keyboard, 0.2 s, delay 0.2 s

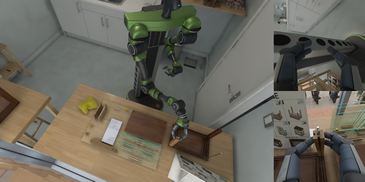R 353 1020 280, -34 47 -81, -93 -2 37, 20, tips 0 -19 145, 12 18 146, -12 18 145. L 403 1227 1108, -48 50 72, 45 84 -29, 41, tips 0 30 146, 12 -29 146, -12 -29 147. Base. Camera 2038, 5 83 55, 100 -6 0

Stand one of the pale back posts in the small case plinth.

R> r1 w1 x15 L> x1
